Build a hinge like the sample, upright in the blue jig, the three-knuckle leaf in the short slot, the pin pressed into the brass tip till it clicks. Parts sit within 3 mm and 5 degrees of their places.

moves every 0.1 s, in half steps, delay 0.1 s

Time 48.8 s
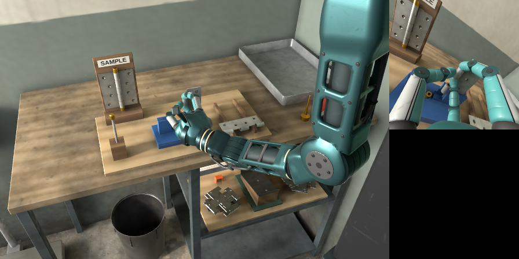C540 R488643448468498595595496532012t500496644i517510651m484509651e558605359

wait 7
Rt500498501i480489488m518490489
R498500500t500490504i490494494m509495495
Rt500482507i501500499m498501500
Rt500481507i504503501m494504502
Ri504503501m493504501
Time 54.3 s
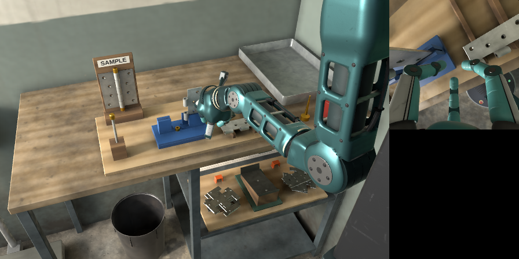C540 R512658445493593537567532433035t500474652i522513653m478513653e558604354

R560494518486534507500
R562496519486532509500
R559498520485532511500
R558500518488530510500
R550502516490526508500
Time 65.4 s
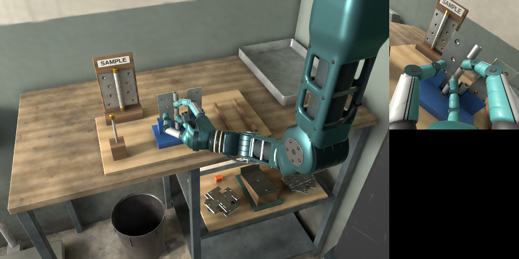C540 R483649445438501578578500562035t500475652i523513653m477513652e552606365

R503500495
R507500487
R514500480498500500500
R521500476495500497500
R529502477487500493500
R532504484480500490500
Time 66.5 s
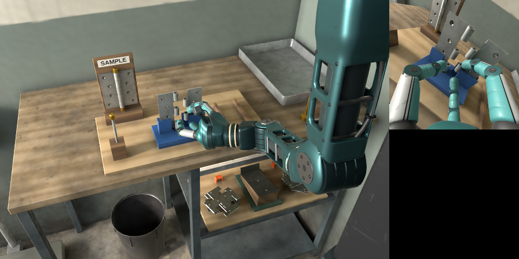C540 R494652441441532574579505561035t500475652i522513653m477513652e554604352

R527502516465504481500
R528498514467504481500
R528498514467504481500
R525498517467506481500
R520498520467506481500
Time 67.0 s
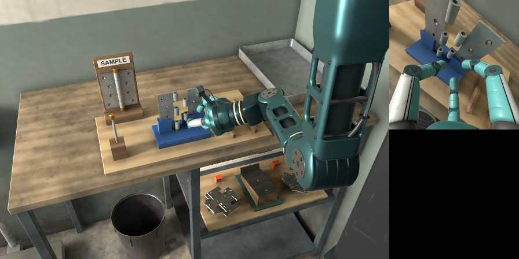C540 R502653445452562562583508556035t500475652i522513653m477513652e552605356

R514500523469504481500
R507500524473502484500
R502500521480502490500
R499500514487502493500
R499500506
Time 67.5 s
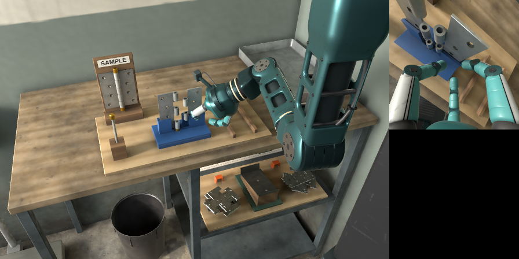C540 R505653450463581546586510551035t500475652i522513653m477513652e551606367

hold
hold
R498500500498500500500
R494502501
R488502500
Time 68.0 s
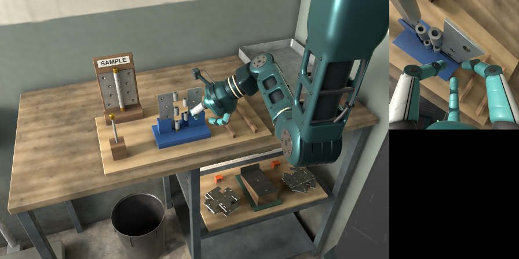C540 R504653450464582545586510550035t500475652i522513653m477513652e550606369

R486502497
R485502495
R485502493
R483502493498500500500
R483502494i499499499
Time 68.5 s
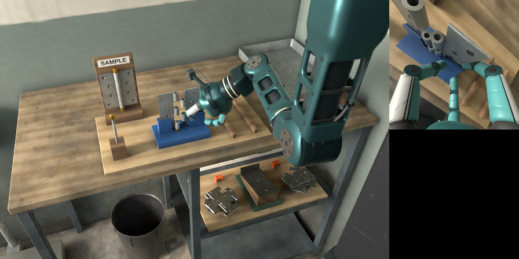C540 R501654449464582545586510550036t500475652i523513653m477513652e551606368

R482502496
R484502497i498499499
R487502495
R491502496i498499500
hold
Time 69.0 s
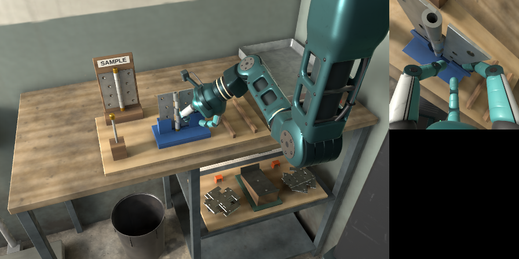C540 R497654448465582544586510550036t500475652i523513652m477513652e550606368

Ri497498499
Ri497498499
hold
hold
R502498498i497498500
R505494497
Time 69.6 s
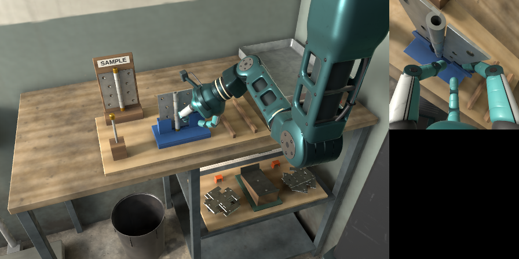C540 R497654448465582544586510550035t500475652i522513652m477513652e551606368

R508480491496504499500i497498500
R509464484492510498500t500502500i497498500m502499500
R501448474488516498500i497498499m503498499
R489440465482522498500t500508497i490494495m511494495
R471440460478524498500t500501500i499500500m501499500
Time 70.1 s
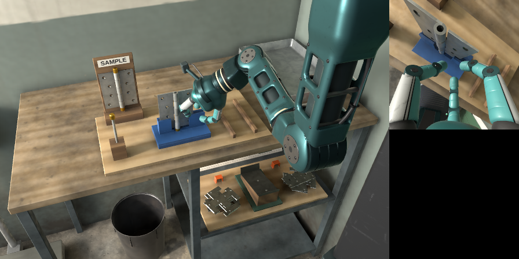C540 R498644443470587540591513540026t500478651i516510651m481511651e552606365

R455442458478526496500t500506498i493496497m507496497
R439450459478528496500t500497502i506504503m496502503
R428458461476528497500
R420468463476528497500
R411474468476528497500
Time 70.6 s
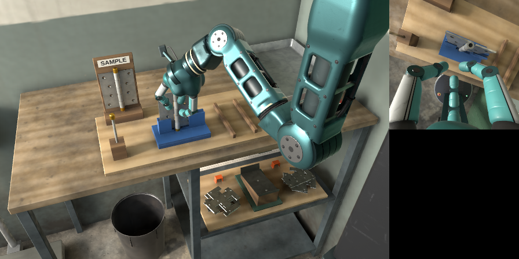C540 R482632432482594528598514514027t500478652i519511652m481511652e548606371

R404482472476528497500
R398486477476528497500
R397490483476528497500
R398492492476528497500
R409494498478526498500
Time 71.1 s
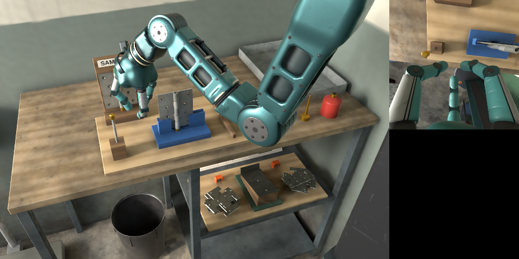C540 R456629426491599511598510486029t500478652i520511653m481511652e528601383

R424496501482522498500
R448498504488516500500
R469498504494510501500
R487500502
hold
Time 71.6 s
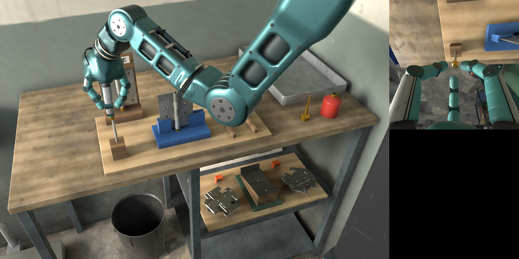C540 R444628427493600502596507472029t500478652i520511653m481511652e517596389

R500500500
hold
R500500500
R502508500
R504518501
R504528501500502500500
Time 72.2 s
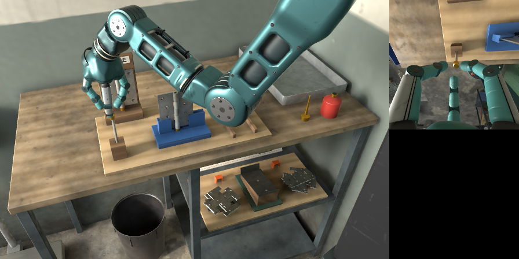C540 R444629426493600502596507472029t500478652i520511653m481511652e518596388

R504532501
R502528500
R500520500
R500510500
hold
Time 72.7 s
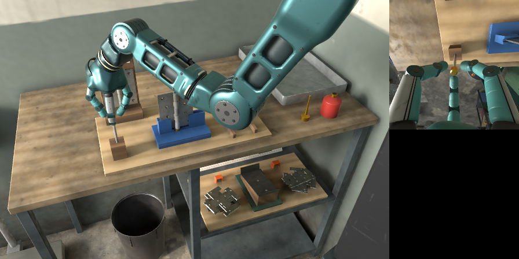C540 R444636427493600502596507472029t500478652i520511653m481511652e519597387

hold
Rt500505500i495497500m504498500
hold
Rt500505500m504497500
Rt500505500i495497500m505497500
Rt500505500i495497500
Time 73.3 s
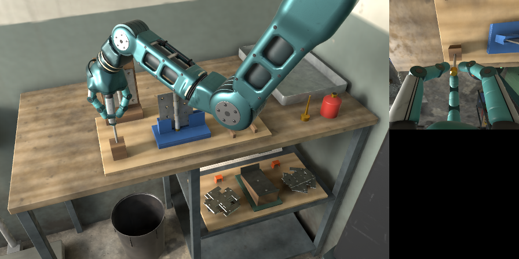C540 R444636427493600502596507472019t500483652i515509653m484509653e519597387

Rt500505500i495497500m505497500
Rt500503500i498499500m503498500
Rt500504497i493496496m506496496
Rt500509494i487493491m512493492
Rt500510494i486492491m513493491
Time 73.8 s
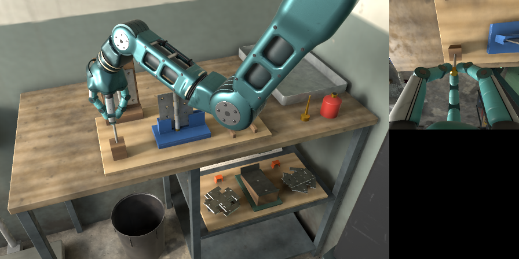C540 R444636427493600502596507472010t500487652i511506652m488507652e519597387

Rm512493493
Ri488493493
hold
Rt500509496
hold
R500498500
R500488500
R500476500
R500458500
R502442500
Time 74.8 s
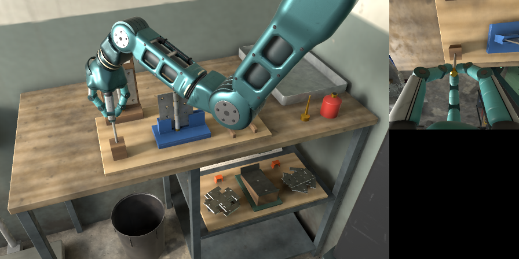C540 R444633427493600502596507472009t500487652i511506652m489507652e518597388

R511428506
R522420513
R540418522t500510495i487492492m513492492
R557418532t500511494i485491491m514491491
R570426539t500513493i484490489m516490490
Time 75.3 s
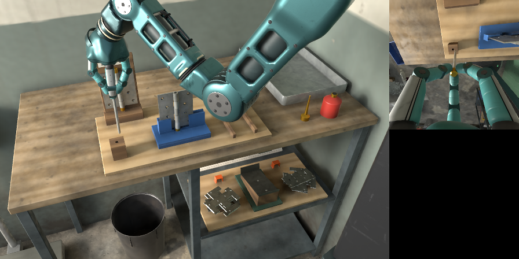C540 R450613430492600503596508472009t500487652i511506652m489507652e516594393

R577434542i483489489m517490489
R585444546
R590454549
R590464549
R586474548
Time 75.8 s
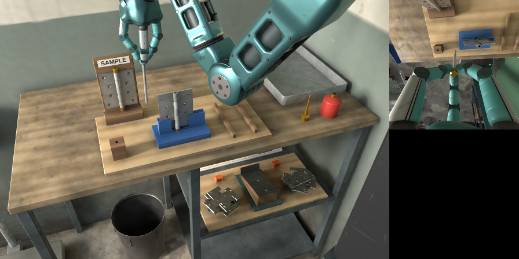C540 R471598441492600502595508471009t500488651i511506652m489506652e521592404

R570484539
R546492526t500511495i486491491m514491492
R522496511t500508496i488493493m511493493
hold
hold
